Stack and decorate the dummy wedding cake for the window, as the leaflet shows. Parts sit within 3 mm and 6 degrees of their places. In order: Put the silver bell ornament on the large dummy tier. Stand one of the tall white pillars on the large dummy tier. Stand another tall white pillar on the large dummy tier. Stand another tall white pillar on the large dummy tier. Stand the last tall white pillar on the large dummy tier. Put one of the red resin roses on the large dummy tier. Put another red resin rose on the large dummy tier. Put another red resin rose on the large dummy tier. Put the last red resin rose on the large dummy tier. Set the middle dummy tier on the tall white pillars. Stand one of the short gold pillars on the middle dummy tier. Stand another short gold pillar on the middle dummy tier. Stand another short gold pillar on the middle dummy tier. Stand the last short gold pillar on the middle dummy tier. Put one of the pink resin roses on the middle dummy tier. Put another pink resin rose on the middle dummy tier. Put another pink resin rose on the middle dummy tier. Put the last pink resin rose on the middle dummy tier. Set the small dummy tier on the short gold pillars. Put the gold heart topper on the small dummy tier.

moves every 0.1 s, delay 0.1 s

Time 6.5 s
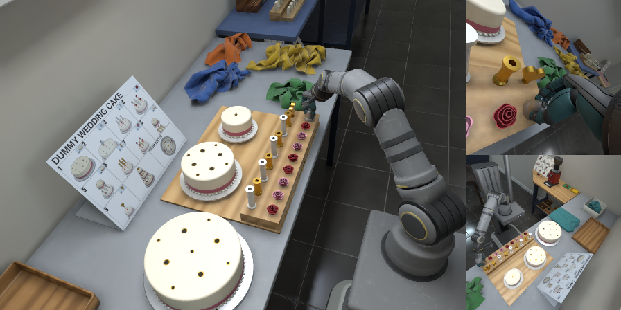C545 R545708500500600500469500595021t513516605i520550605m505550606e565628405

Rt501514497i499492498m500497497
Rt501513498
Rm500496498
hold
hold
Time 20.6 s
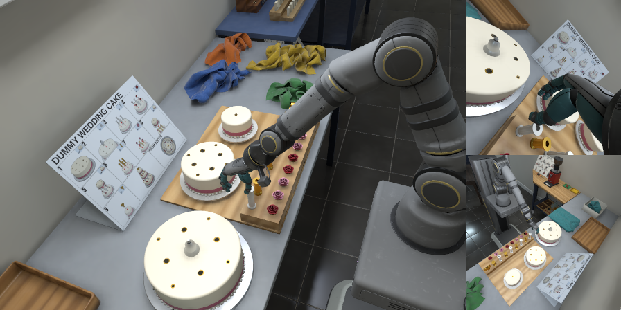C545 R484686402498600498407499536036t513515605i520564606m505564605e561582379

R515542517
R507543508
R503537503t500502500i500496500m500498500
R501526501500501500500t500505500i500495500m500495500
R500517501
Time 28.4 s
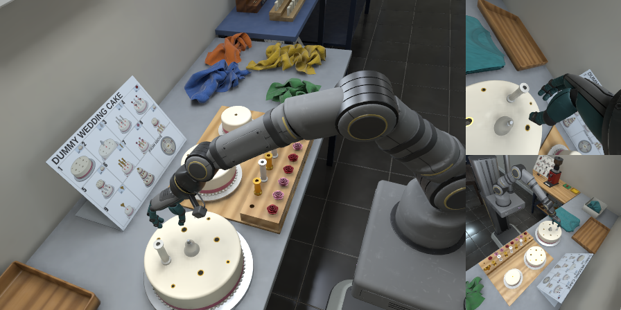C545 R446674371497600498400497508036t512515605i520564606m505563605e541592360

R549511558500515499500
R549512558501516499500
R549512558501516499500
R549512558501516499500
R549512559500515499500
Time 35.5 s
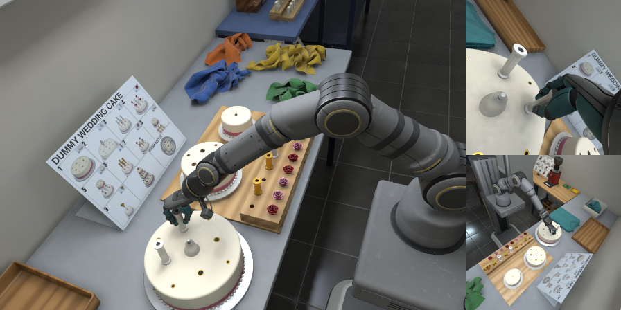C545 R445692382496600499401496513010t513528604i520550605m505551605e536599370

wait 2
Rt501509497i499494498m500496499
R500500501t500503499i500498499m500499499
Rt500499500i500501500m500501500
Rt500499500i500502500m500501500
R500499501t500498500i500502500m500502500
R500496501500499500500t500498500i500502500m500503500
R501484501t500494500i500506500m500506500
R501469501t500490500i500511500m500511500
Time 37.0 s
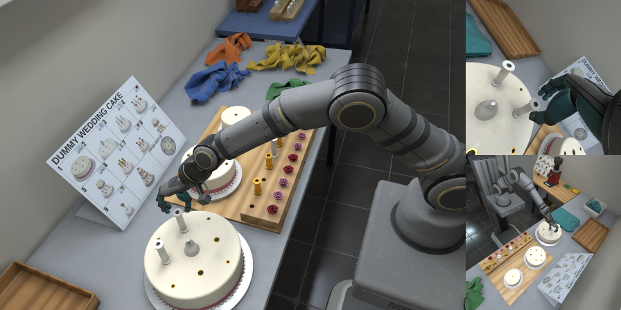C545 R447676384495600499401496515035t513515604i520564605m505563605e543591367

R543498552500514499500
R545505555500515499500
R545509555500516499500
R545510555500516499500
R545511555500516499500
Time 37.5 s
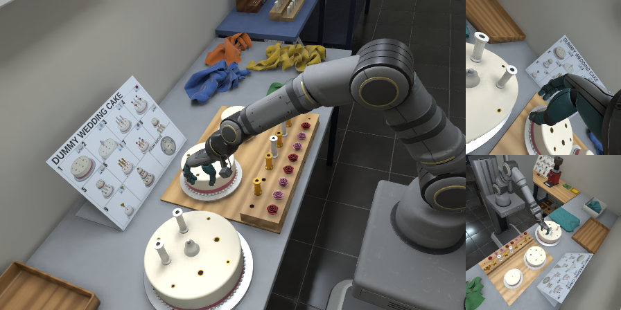C545 R463675402496600500405497532036t513515604i520564605m505563605e550586371

R546511555500516499500
R546511555500515499500
R546511555500515498500
R545510555500515498500
R545510555500516499500
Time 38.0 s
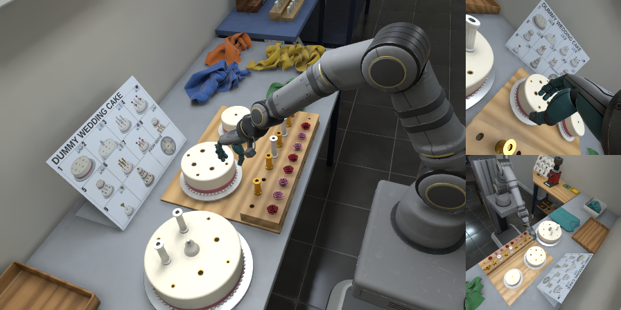C545 R484680425498600500415498553036t513515605i520564605m505563605e558583380

R545510555500516499500
R546511555500516499500
R545512554500515499500
R541517549500514499500
R534523542500512499500
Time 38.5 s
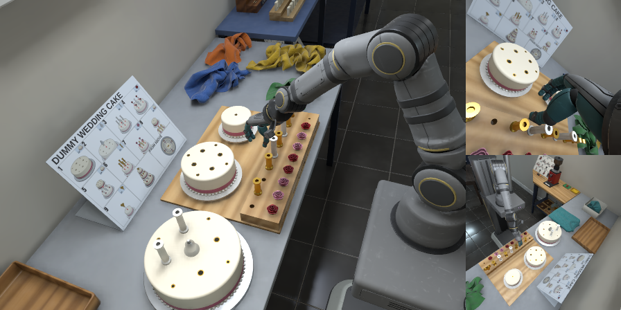C545 R501684444499600500427499569036t513515605i520564605m505563605e562584387

R523534529
R513543517501505500500
R506543508
R502537503t500503500i500497500m500498500
R501526501500500500500t500505500i500495500m500496500
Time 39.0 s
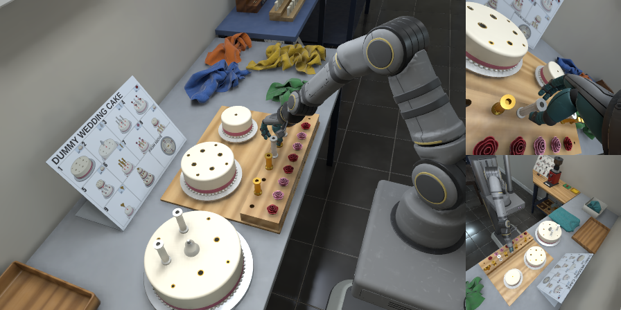C545 R510697456499600500436499577036t513515604i520564605m505563605e564591399

R500517500t500502500i500498500m500498500e503512513
R500509500t500505500i500498500m500498500
Rt500501500i500498500
Rt500503500
Rt501508498i500495499m500496499
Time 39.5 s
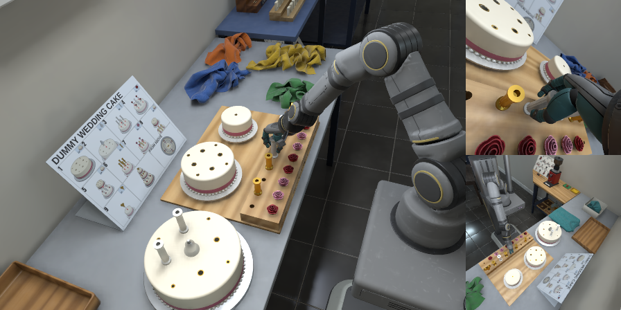C545 R511705456499600500436499577027t513520605i520560605m505560605e565596404

Rt500499500i501500500m500499500
Rt500498500i500501500
hold
hold
R499500500
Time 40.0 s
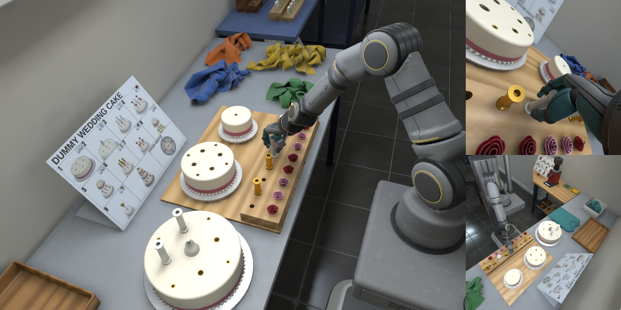C545 R511705456499600500436499577025t513521604i520559605m505559605e565596404

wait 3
Rt500502500i500498500m500498500
Rt500504500i500496500m500496500
Rt500504500i500496500
Rt500504500i500496500m500496500
Rt500503500i500495500m500496500
R500500500t500503500m500496500
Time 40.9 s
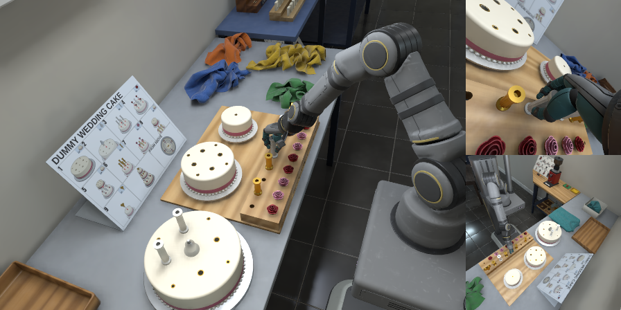C545 R510705456499600500436499577016t513525604i520554605m505554605e565596404

Rt500504500i500495500m500496500
Rt500499500i500495500m500501500
Rt500501500i500499500m500499500
Rt500507498i500498499m500497499
Rt501512496i499497498m500495498
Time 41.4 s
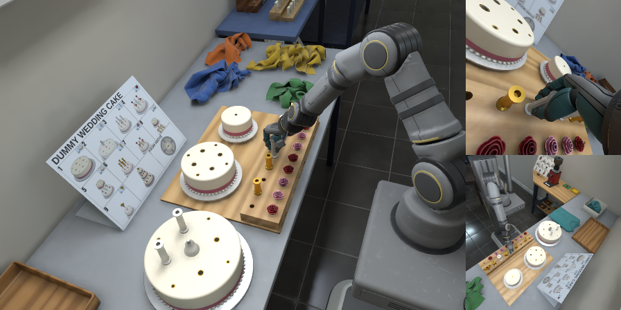C545 R510705456499600500436499577013t513525605i520550606m505552605e565596404

Rt501509498i499497499m500497499
R500497500t501509497m500496498
R500484500i499496499
R500468499t500508498m500495498
R498450495500499500500
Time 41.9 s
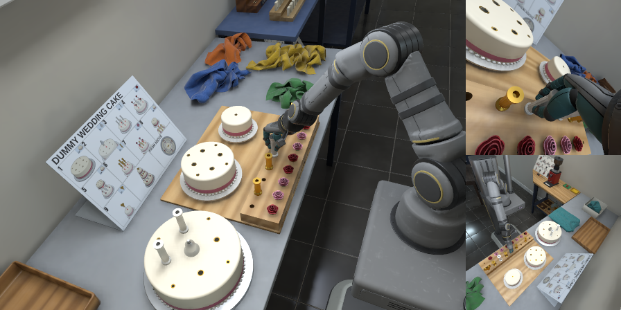C545 R511702456499600500436499577011t513527604i520550605m505552605e565595404

R496439490500498500500
R491435480500495500500
R486438470500492500500t501511497i499495498m500495498
R480453457500489500500t501512496m500494498
R476469447500486500500t501513496m500494497
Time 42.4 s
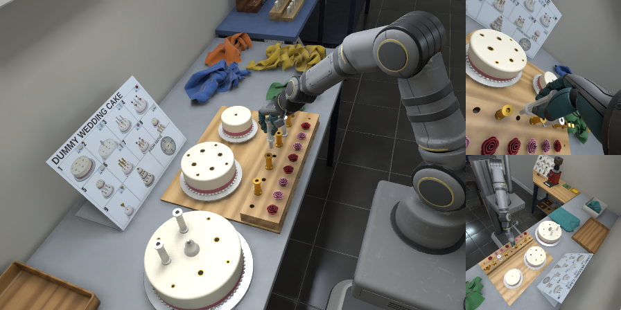C545 R506678447499600501430499571011t513527604i519550605m505552605e565582383

R472484439500484500500i499495498
R471493435500483499500t500508498i500496499m499495498
R469498433500483499500
R469499433499482500500
R469501433499482500500
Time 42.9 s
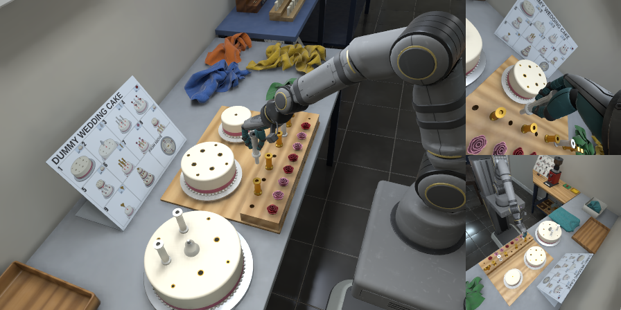C545 R495674425500600501417499556011t513527604i520549605m505552605e566579374

R469501433499482500500
R469501433500482500500t501510497
R469501433500482500500i499496498
R469501433500483500500t501512496i499495498m500493497
R469502433500483500500
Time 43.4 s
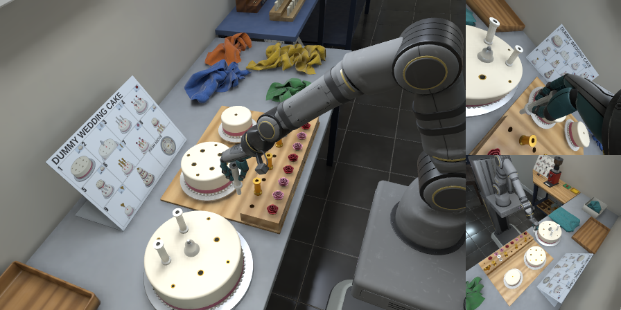C545 R480674396500600501405499532010t513527604i520549605m505552605e563579367

R469502432500482500500
R469502432500482500500i499494498
R469501432499482500500t501512496
R470502433499483500500
R471503437499484500500
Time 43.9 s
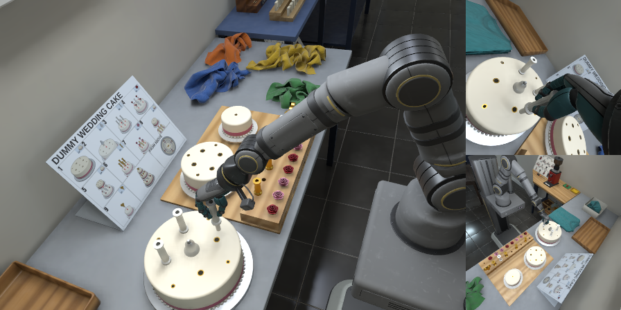C545 R467675369500600501400500508010t513528604i521549605m505551605e556582361

R474506442500485500500t501513496
R479509454500487501500
R485513466500491501500
R491514480
R495514491499497500500
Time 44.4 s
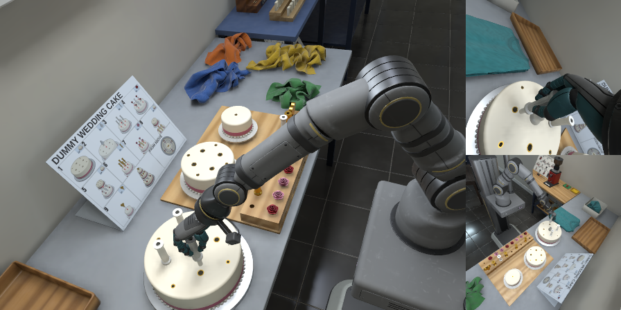C545 R458679351500600501400500492010t513528604i521549605m505552605e548587357

hold
hold
R500501501
hold
hold
hold
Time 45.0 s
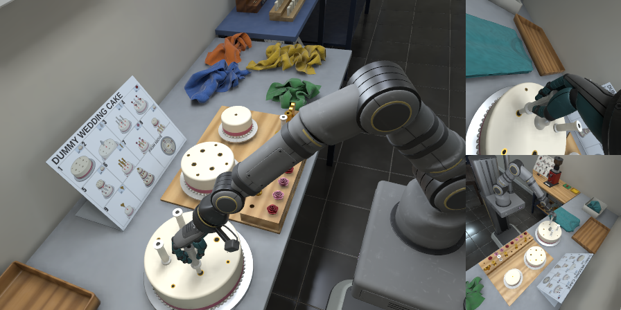C545 R458682350500600500400500490010t513528604i521549605m505552605e546588358

R502502501501500501500
R503505501501500502500
R503509501
R502512501
R500518501
R500523501
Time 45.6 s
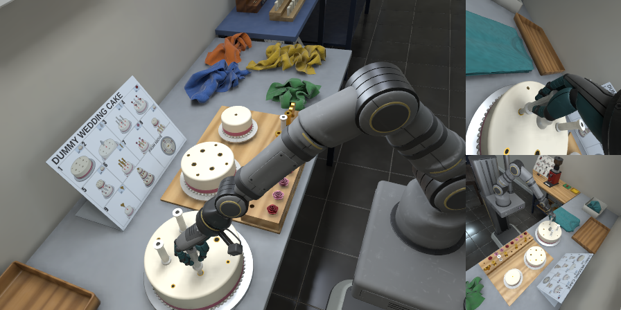C545 R458685350498600501400498490010t513528604i521549605m505552605e546588358

R500523502
R500520501
R500512501
hold
R500502501
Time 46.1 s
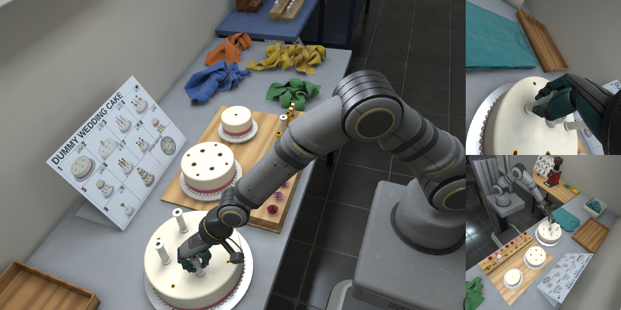C545 R458693351498600501401498490010t513528604i521549605m505551605e542592359

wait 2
R500500501t501510497i498495499m500494498
Rt500503499i499498499m500498499
Rt500499500i500501500m500501500
Rt500499500i501501500m500501500
R500499501t500499500i501502500m500502500
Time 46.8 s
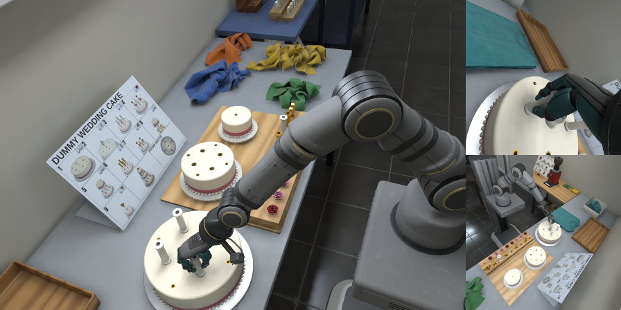C545 R458693351498600501401498490012t513526604i520550605m505552605e542592359

R500496501t500498500i500503500m500503500
R500483501t500494500i500507500m500506500
R501467501t500489500i500512500m500510500
R502453505t500491500i500510500
R506448511500502500500
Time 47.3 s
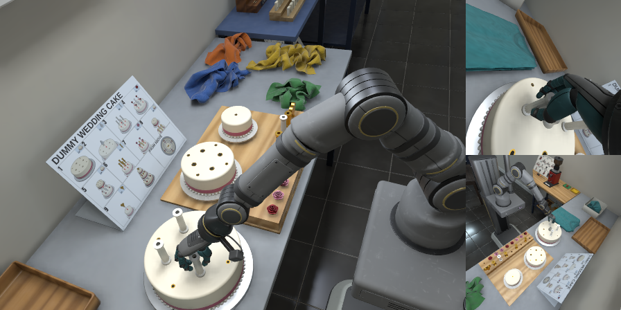C545 R458689351498600501400498490025t513520604i521557605m505559605e544590359

R512457527500506500500i499502500
R519472543500511500500
R525488557500514500500
R528498565500516499500
R530504569500517499500
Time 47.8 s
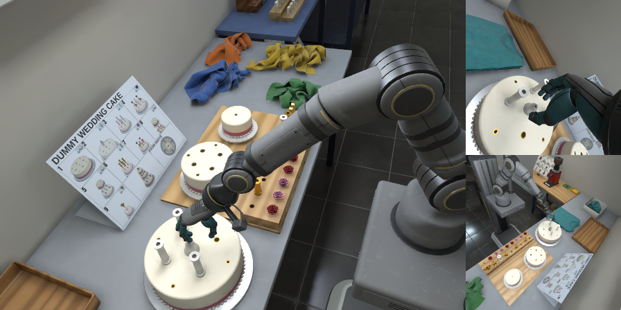C545 R464674362498600501400498499036t513515604i520563605m505564605e555582360

R531506570500518499500
R531506570500518500500
R531506570500517500500
R531507570500517500500
R531507570500517500500
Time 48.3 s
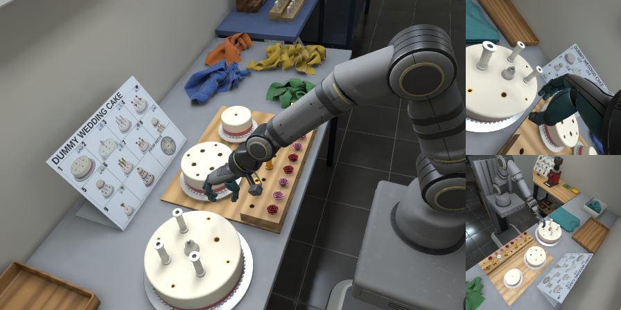C545 R478676391499600501403498525036t513515604i520563605m505564605e562579369

R531507570500518500500
R531507570500518500500
R531507570500518499500
R530507570500517500500
R531507570499517500500
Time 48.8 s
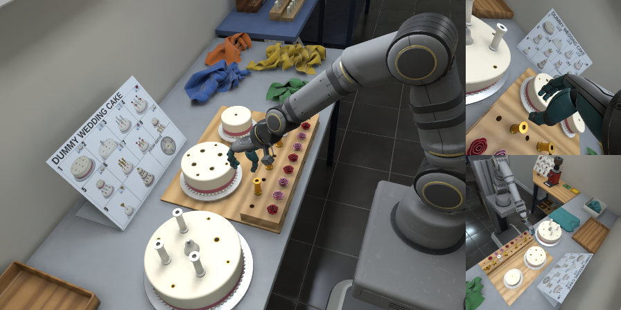C545 R491679418499600501412498548036t513515604i520563605m505564605e565580378

R531507570499517500500
R531506570500517500500
R531506569500518500500
R531507569500518500500e493512521
R531507569500518500500e491514522
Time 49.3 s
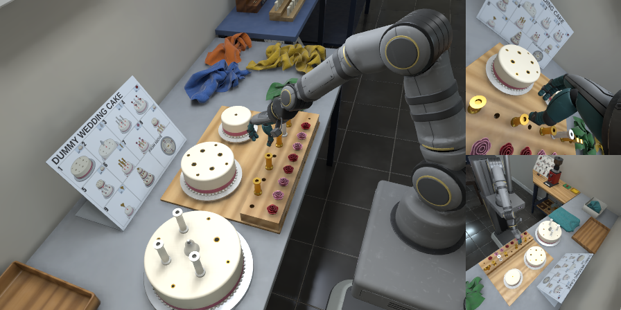C545 R503681443499600501424499565036t513515604i520563605m505564605e567583386

R530507569500517499500e490517523
R530508568500517499500e490519525
R528514563500516500500e491523527
R525521555501514500500
R517534540501510500500
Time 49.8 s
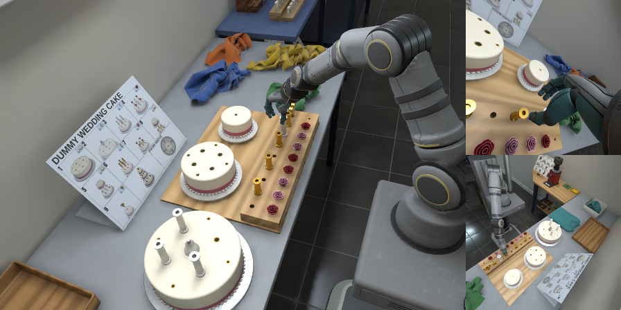C545 R516684470500600500442500582036t513515604i520563605m505564605e563589396

R510545524
R505546511
R502540504t500503500i500498500m501498500
R500528501t500505500i500496500m501495500
R499519500i500496500
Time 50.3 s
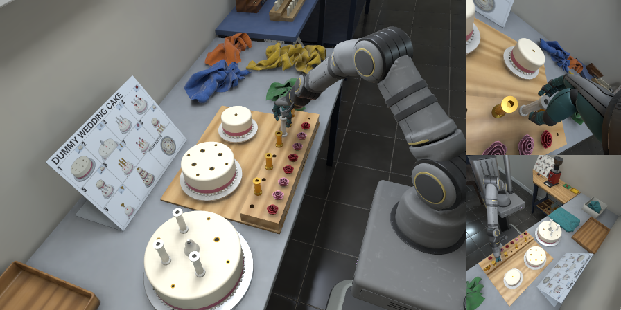C545 R521701480500600500450500586034t513516604i520562605m505563605e563602408

Ri500499500m500499500
Rt500507499i500497500m499498499
Rt500501500i500499500m500499500
Rt500505499i500497500m500496500
Rt500498500i500501500m500500501
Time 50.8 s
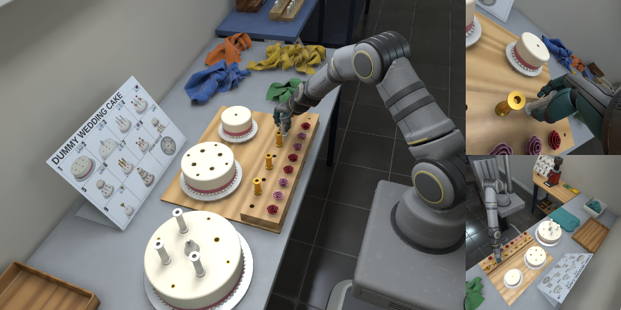C545 R521705480500600501450499586022t513523604i520558605m505558605e563603410

Ri500501500
Rt500502501i500496500m500496500
Ri500496500m500495500
Ri500496500m500495500
Rt500505500i500496500m500495500
Rt499505500i500496500m500495500
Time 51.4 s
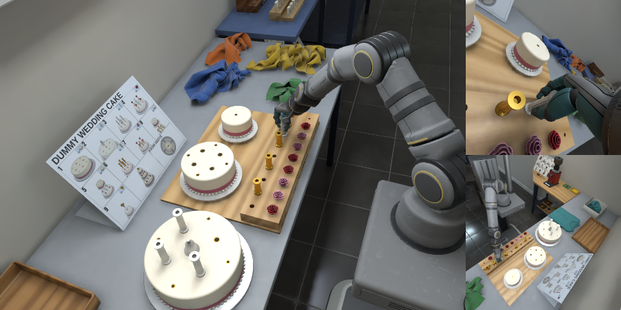C545 R521705480500600500450499586015t513525605i520554605m505553606e563603410

Rt499501500i500496500m500497500
Ri500495500m500500499
Ri500495500
Rt500504499i500499500m500498499
Rt501509498i499499499m500495499
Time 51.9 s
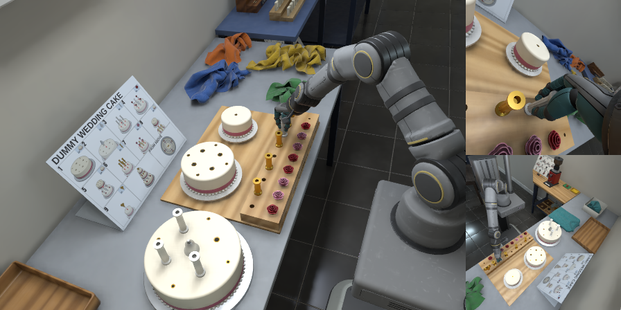C545 R521705480500600501450499586013t512525605i520549606m505552605e563603409

Rt502511497i499498499
Rt502512497i499496498m500495498
R500492500i499495498m499494497
R500476500
R499458498
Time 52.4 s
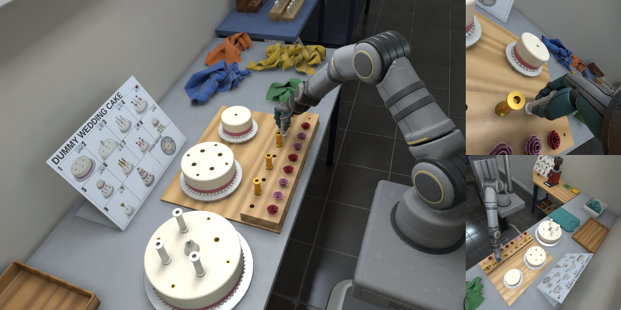C545 R521704480500600500450499586011t513527605i520550605m505551605e563603409

R497442493500499500500t500512496
R493435485500497500500
R489435474500494500500t500513496i499495498m500494498
R483446462500490500500t500514496i499494498m500493498
R477462449500487500500t501514495i499493498m500492497
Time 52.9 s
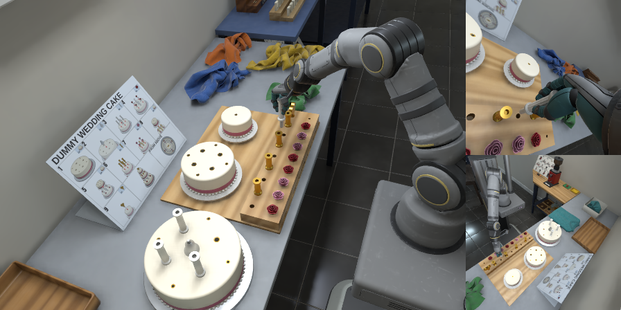C545 R517679473499600501445499583010t513528605i520550605m505551606e563589394

R473478440499485500500
R470490435499484499500
R469496433499483499500
R469499432500482499500
R469500432500482500500
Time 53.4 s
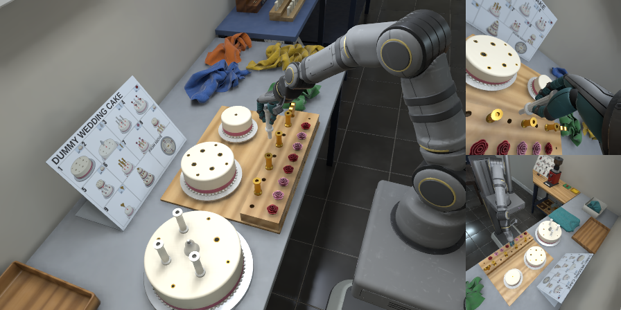C545 R506674451500600501430499571010t513528604i520549605m505551606e565582384

R469500431500482500500
R468500431500482500500
R469500431499482500500
R468501432499483500500
R469501432499483500500
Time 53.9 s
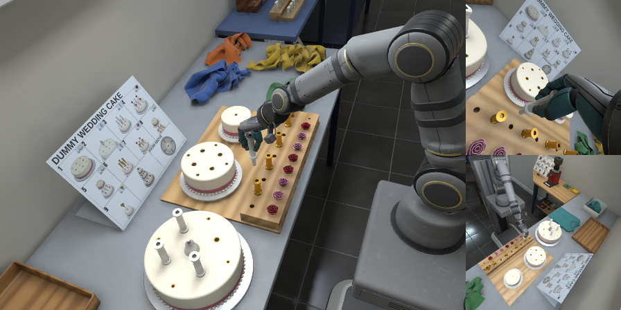C545 R491674422500600501413499550010t513528604i520549605m505551606e566579375

R469502432500483500500t500513496
R469503432500482500500
R469503432500482500500
R468503432500482500500
R469503433499483500500
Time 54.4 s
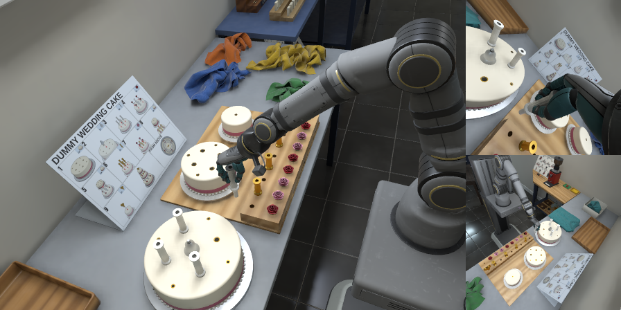C545 R479675397500600501404500530010t513527605i520549605m505551606e563579370

R471504437499484500500
R476507446499486500500
R481510458500489500500
R487513472
R493514485500496500500
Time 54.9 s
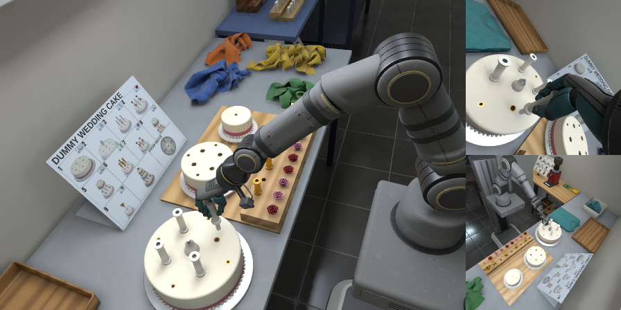C545 R468678374500600501400500510010t513527605i520549605m505551606e555582365

R497512495
R499507499
hold
hold
hold
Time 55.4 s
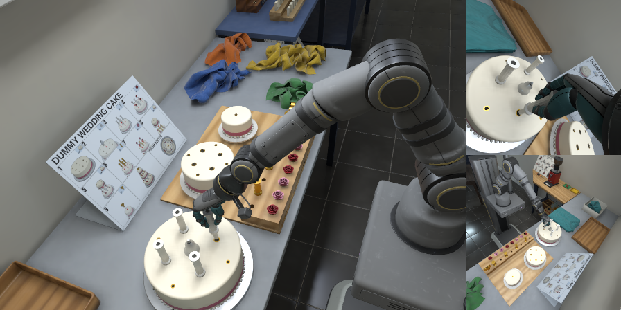C545 R467682373500600501400500508010t513527605i520549605m505551606e552584366

R502502501500500502500
R502505500501500504500
R502509501t500513496m500491496
R501513500
R501518501
R500523501
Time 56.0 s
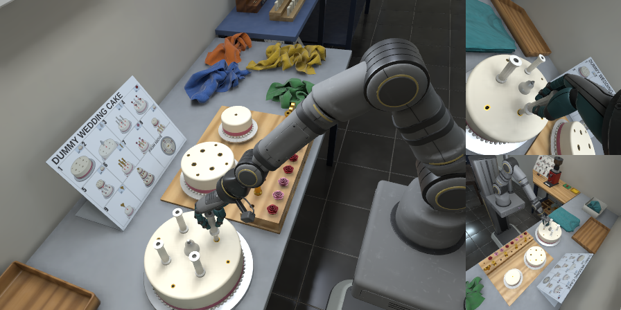C545 R467684373497600502400497508010t513527605i520549605m505550605e552584367

R500523501
R500520501
R500513500
hold
hold
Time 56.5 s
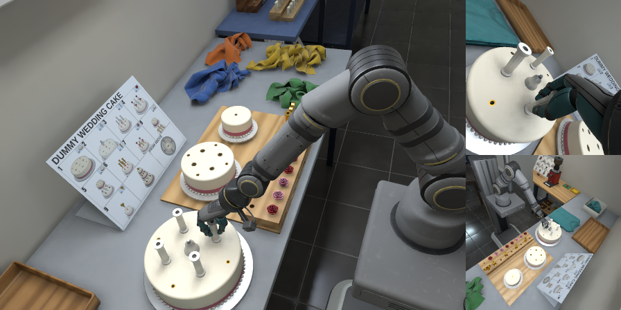C545 R467692373497600502400497508010t513527605i520549605m505550605e547588369

hold
Rt500510497i499496498m500494497
R500500501t500503499i500499499m500498499
Rt500499500i500501500m500501500
R500499501t500499500i500501500m500501500
Rt500498500i500502500m500502500
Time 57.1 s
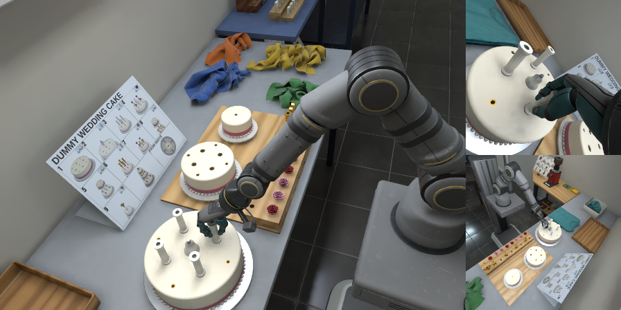C545 R467693373497600502400496508013t512526605i520550605m505552606e547588370

R500496501t500498500i500502500m500502500
R500483501t500495500i500506500m500506500
R501467501t500498500i500504500m500503500
R504453503t500494500i500508501m500507500
R510449507500502500500t500491500i500511501m500510500
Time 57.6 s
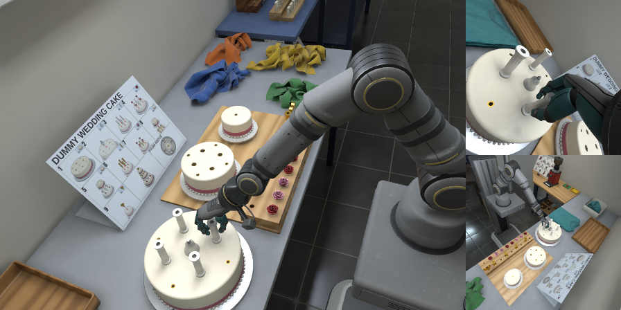C545 R467689373497600502400496508021t512522605i520555605m505556606e549586368

R521460517500506500500i500509500
R533479527499509499500m500505500
R541504535499512499500
R545524539499513499500
R546538539500513498500
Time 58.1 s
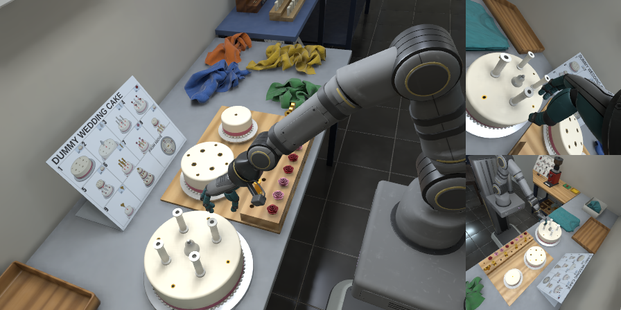C545 R478677381497600501402497518040t512513605i520565605m505566606e563578367

R547543539500513498500
R547545538499513498500
R546546537499513499500e496511539
R540547532499511499500
R532547526499509500500
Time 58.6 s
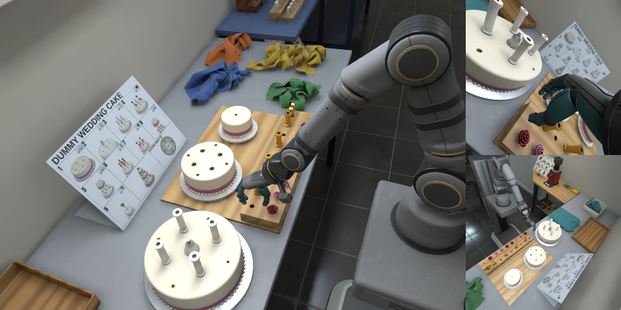C545 R497694395499600501406499535040t512513605i520565605m505566606e563582380

R521544517500506500500
R512537510t501502500i500498500m500498500
R505527505
R502518502
R500510501t500501500
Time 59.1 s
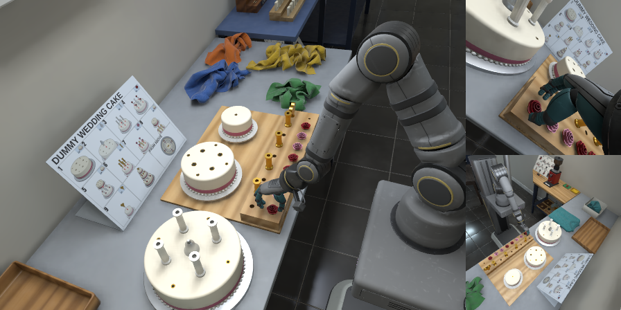C545 R504709401499600501409499541037t513514605i520564605m505564606e557590391

hold
hold
R500500500
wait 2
Rt500505500i500495500m500494500
hold
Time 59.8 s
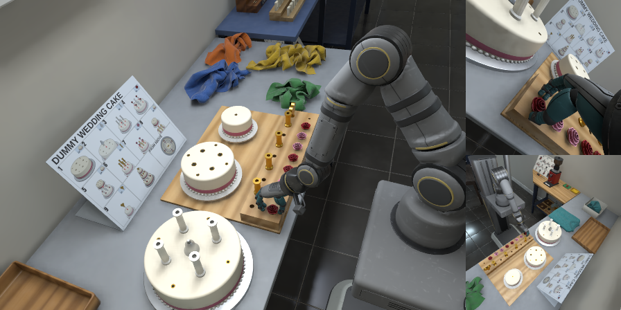C545 R504711401499600501409499541034t513516605i520563605m505563606e556591392

Rt500505500i500495500m500494500
Rt500500499i500495500m500494500
Ri500495500m500494500
Ri500495500m500499499
Ri500495500
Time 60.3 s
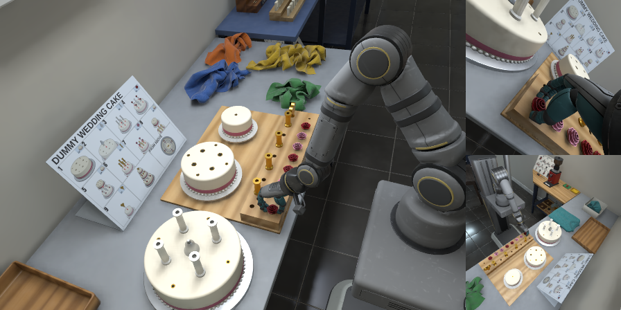C545 R504711401499600501409499541026t513516604i520555605m505556606e556591392

Rt500503500i500499500m500497499
Rt501508499i499497499m500494499
Rt501509499
R500492500t501510498i499496498m500495498
R500478500t500510498m500495498
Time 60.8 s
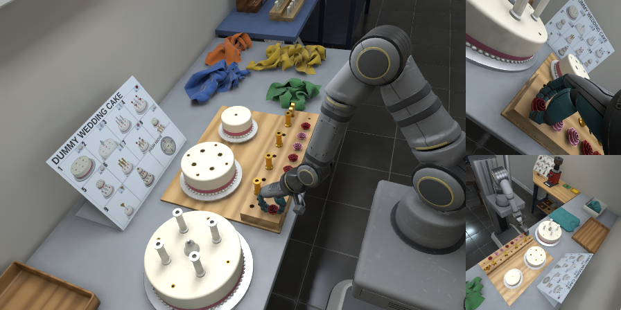C545 R504711401499600501409499541025t513517604i520554605m505555606e556591392

R494463498
R483454494500498500500
R469452489500496499500
R456455485500494499500
R448459481499493500500
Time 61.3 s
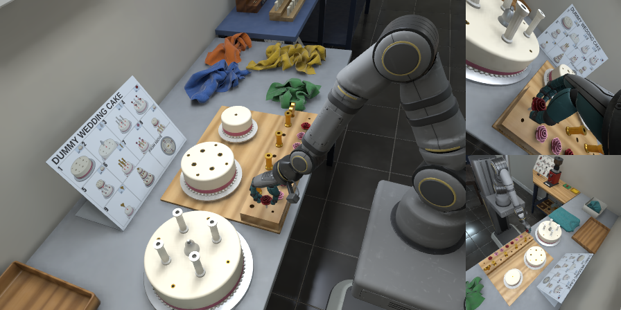C545 R497695398500600501408500538024t513517604i520554605m505555605e562582379

R443462479499492500500
R442462478499492500500
R441462478500492501500
R441462477500492501500
R441463478500492501500
